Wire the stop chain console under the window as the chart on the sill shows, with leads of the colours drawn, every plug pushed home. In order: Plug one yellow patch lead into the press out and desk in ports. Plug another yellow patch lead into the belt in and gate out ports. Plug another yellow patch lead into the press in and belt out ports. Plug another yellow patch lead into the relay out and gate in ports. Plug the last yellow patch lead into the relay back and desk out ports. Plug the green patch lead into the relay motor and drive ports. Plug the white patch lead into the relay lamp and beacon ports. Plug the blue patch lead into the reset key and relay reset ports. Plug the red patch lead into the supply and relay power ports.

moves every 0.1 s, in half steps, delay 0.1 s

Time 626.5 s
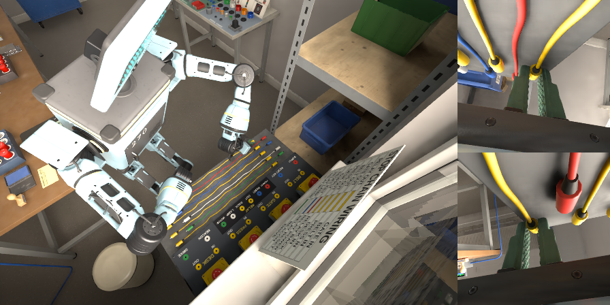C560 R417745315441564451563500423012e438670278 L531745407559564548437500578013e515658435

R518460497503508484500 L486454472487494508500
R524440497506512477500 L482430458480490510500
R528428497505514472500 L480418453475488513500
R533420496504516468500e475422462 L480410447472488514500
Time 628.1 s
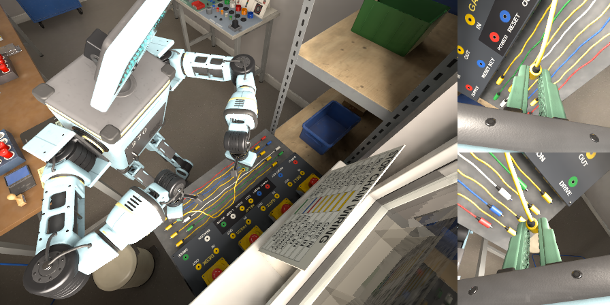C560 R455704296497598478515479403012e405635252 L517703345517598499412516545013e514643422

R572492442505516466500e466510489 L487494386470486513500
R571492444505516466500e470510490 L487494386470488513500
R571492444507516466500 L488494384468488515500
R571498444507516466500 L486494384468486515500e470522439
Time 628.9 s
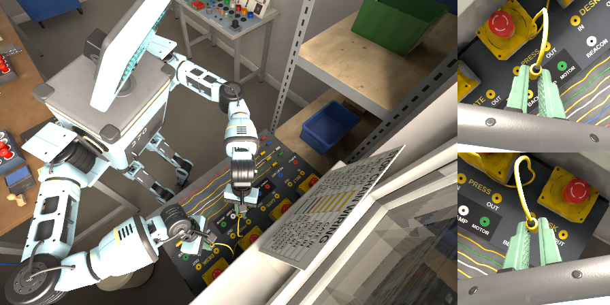C560 R485703272540590481482488402012e395641249 L511701296499591458402509520013e501652395

R508580501506516468500 L485580451470488513500e484568497
R495586515505512472500 L485598482473488512500
R489584520504510476500 L484602503478490509500
R488572517503506486500 L485590512
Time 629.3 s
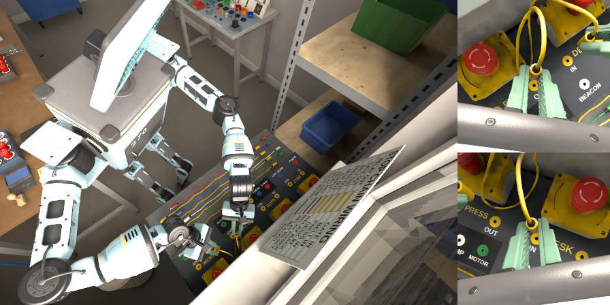C560 R489719270557580479469497405012e392652248 L507715284495580440401502510013e497665392

R489556513 L487570513
R494530506 L493538508500500500500
hold
hold
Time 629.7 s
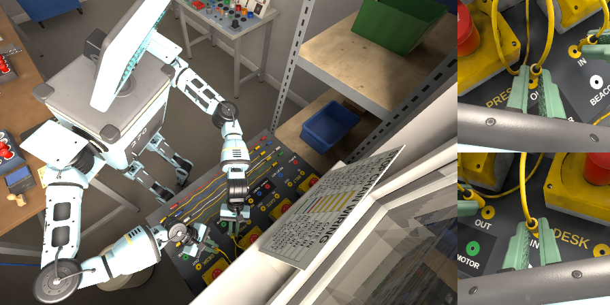C560 R487731272561576478467500406012e391660249 L505730286495577436400500508013e496675396

R499500502
hold
hold
R499506496 L499510504
R498514493 L496520505
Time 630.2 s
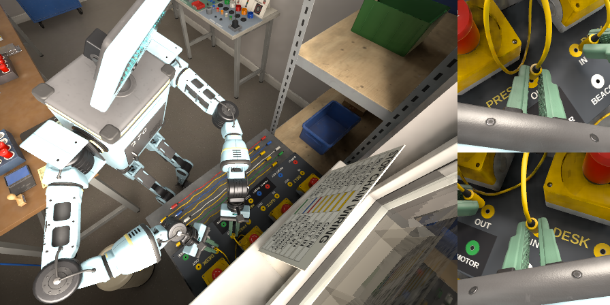C560 R486731273561576478467500406012e391660249 L505730286495577436400500508013e496675396

R498516493 L497522503
R499516497 L500518500
R500518500e506500500 L500518500
R500520500e508504503 L500520500
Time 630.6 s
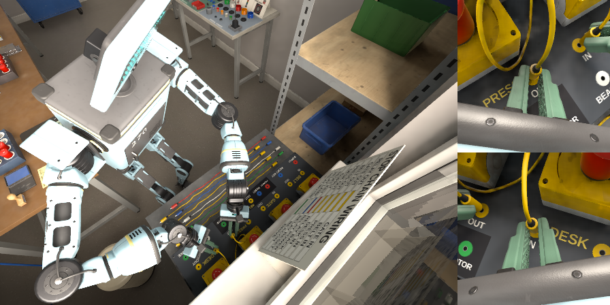C560 R486734272561576478467500406012e391661249 L504734287495577436400500508013e495677396

R500524500e506510502 L500526500
R500530500 L500530500
R499528502 L500530500
R497518501 L500520500
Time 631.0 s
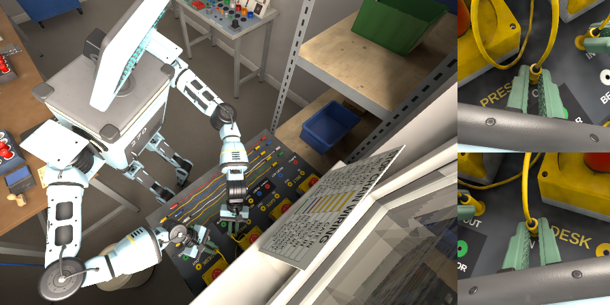C560 R486737272562575478467499406012e392663249 L504737287495576435400500508013e494679396

R500508500 L500510500e498492493
R500498500 L501500498
L501498498
R500496500
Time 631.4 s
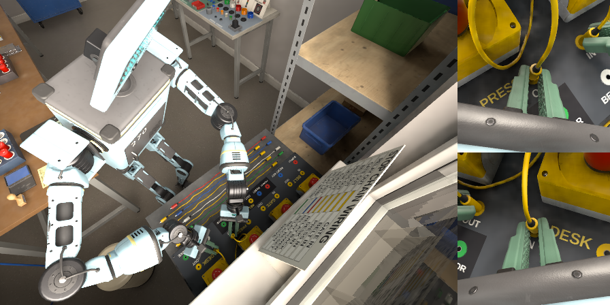C560 R486737271561576478467500406012e392662249 L504737287495576435400500508013e495678396

hold
hold
R500500500
hold
hold
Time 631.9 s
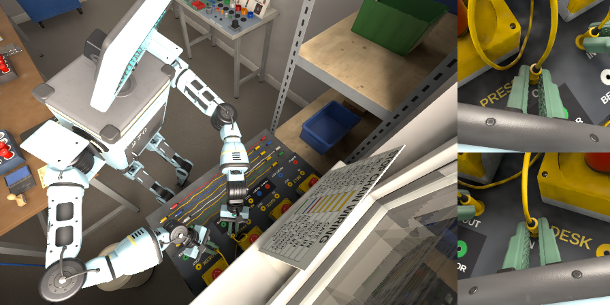C560 R486737271561577479467500406012e392662249 L504737287495577436400500508013e494678396

hold
R500500500500500500514 L500498500500500500514
R500500500500500500512 L500498500500500500511
L500500500
hold
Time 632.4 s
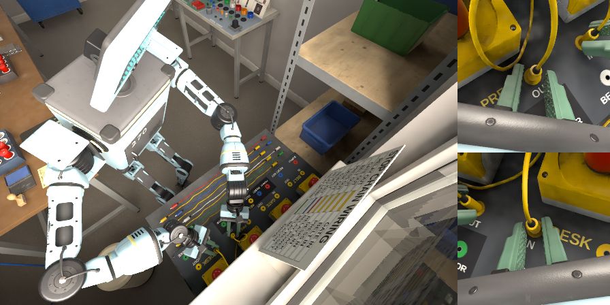C560 R486737271561576478467500406024e392662249 L504736286495577436400500508026e494678396

R496496501 L501494504
R488480504498498506500 L501474517503502497500
R478464508498494512500 L504454533511504493500
R473456510497488522500 L506440546520508490500
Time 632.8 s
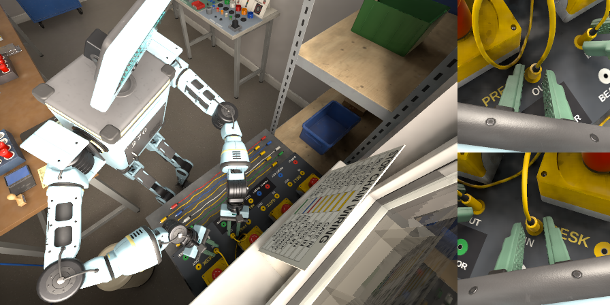C560 R485735272560577478467499406024e391661249 L504734288495577437400501509024e496676397

R469454511494484530500 L507438555528512486500
R466454514493482534500 L510446565530514485500
R463458517492484535496 L516462573532514485496e527444521
R461464523494484536500e518458502 L522476581532512485500e525450525
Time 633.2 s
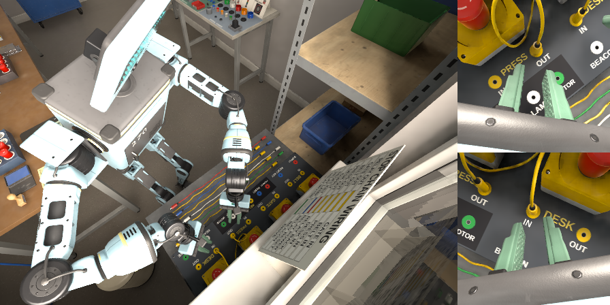C560 R479725274546587481478490403024e391652248 L506721299499587451402508517024e504665402

R458472526494484536500 L521490583530512487500e522462528
R456480532492482535500 L522500585530514487500
R454490535493482534500 L524504586532514485500
R454498537495484534500 L524504586532512485500
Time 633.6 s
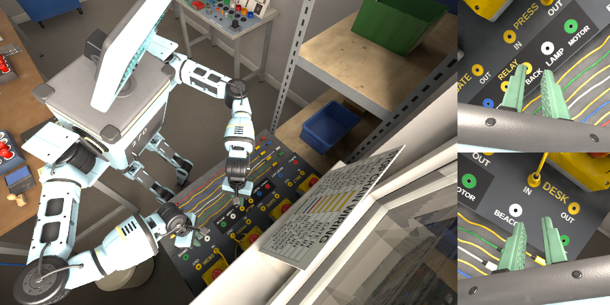C560 R470719280525595481494482402020e395645248 L510718317505596471405514528020e509657409

R454502537493484534500 L522504585532512485500
R456504538493482534500 L523504583530514485500e511472525
R456504538492482535500 L525504584530514485500e509472522
R456504538494484536500 L523504583530512485500e508476522
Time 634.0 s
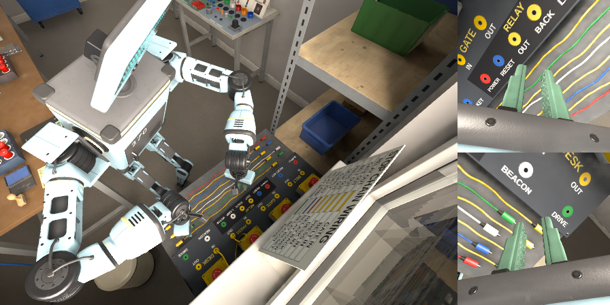C560 R460719288504598478512478403020e403643251 L515719335515599493410517541020e511651414

R453504539495484534500 L522504585532512485500
R453504539493484534500 L523502583530514485500
R456508538493484534500e556500527 L525504584530514485500
R458510537493484534500 L523504583530512485500
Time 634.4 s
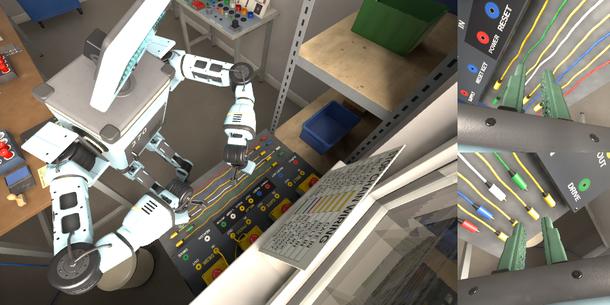C560 R450720296482595473529479407020e413642255 L520720353526596513417516553020e513647420

R459514535493484534500 L523506583530512485500e504484518
R460524533495484534500 L523508582530512485500e504484520
R462532532495482534500 L522518579530512485500e503496516
R468540527495482534500 L519532576530512485500e502508507
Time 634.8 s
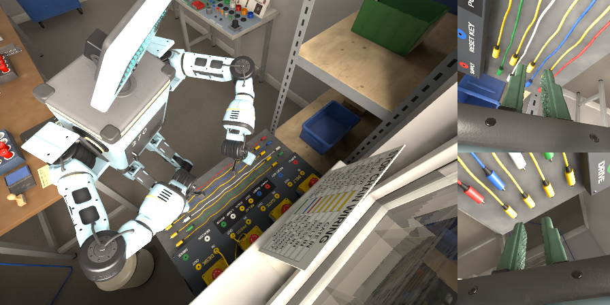C560 R441723304463586465545484412020e425645262 L525721371539587530424513563020e514644425

R473546523494484532500 L517542569530512485500
R475552517494484532500 L514556559530512485500
R480548515494484530500 L511558550528512486500
R485542512496486526500 L510552539523510489500
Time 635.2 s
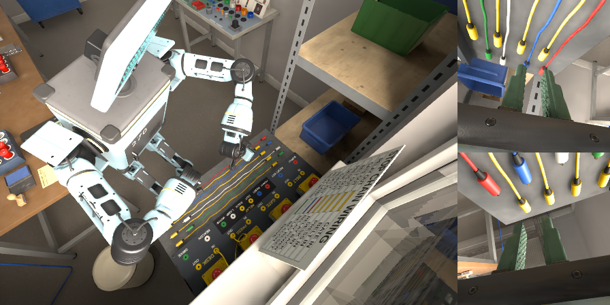C560 R435733309448574456559493419020e436655271 L529730386551574544431506572020e515648425

R491530508496490518500 L508538528515508492500
R495516503499496510500 L504520514508504496500
R497504501
hold
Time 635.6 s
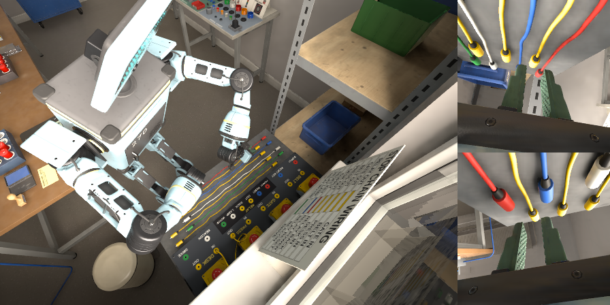C560 R433739311442564450565500424020e440663278 L531738392558565549435500576020e514654422

L498500499
hold
L500500500
R491506491 L509506509502500501500
R478514478 L523514520502502501500
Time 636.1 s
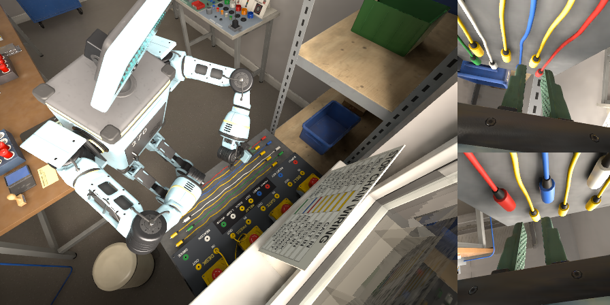C560 R432739311442564451565500424020e440663278 L531738392558565549435500576020e514654422

R469522473500502500500 L529522527
R471524473 L530524525
R478522482 L522522518e501520517
R487518489 L511518510e499524515
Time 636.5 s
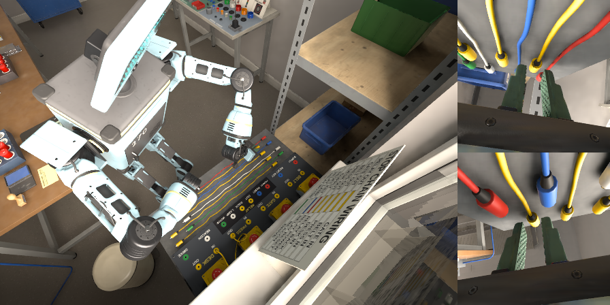C560 R427743306441564451564500423020e436664273 L536742397559564549436500577020e514656426

R495512496 L505510504e499518510
L502504501
hold
R498504499500500500480 L501504503500500500480
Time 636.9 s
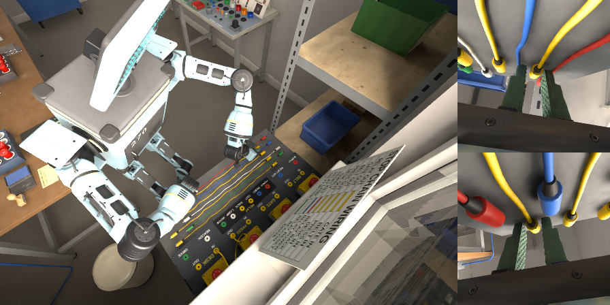C560 R425745304441564451564500423020e435665273 L538744398559564549436500577020e514659428

hold
hold
hold
hold
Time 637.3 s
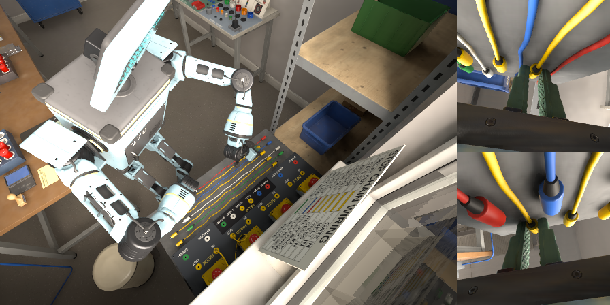C560 R425745305441564451564500423012e435665273 L538744398559564549436500577013e514659428

hold
R512486502503504492500 L501490496493494502500
R526466504503508484500 L501472492484488503500
R539444511504512476500e494446481 L503452484476482503500
R544432513505514472500e492438480 L504442482472478503500
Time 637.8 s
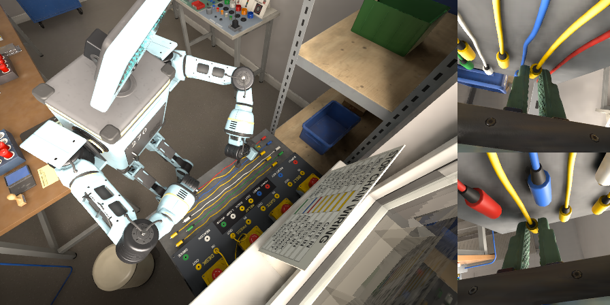C560 R428742305444568453562497422012e434662271 L538742397556567548433504574013e515657431

R550426515506514470500 L504438480470476503500
R551430513505514472500 L504440480470478503500
R557432513505516472500 L509440478468478502500
R561438512505516472500 L515444475470478503500e501468530
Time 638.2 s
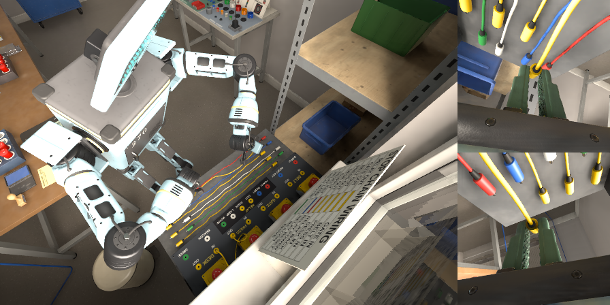C560 R438727308455581461552488415012e432649267 L539729393548578540422517560013e516649438

R568446512506514470500 L522448472470478503500
R575454510506514470500 L529452470468478502500
R580464508506516470500 L535460470467478504500
R585474505506516470500e506478508 L542464470469478504500
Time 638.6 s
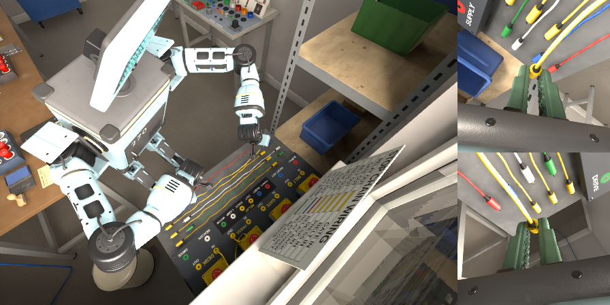C560 R452715310470590469539482410012e430641266 L543717387541587528413528540013e516644444

R587484504506514470500 L547472467470478503500
R589488504506514470500 L551478466468478502500
R589492504506514470500 L555484468468478502500
R587494504504514470500 L555490468468478502500e501506498
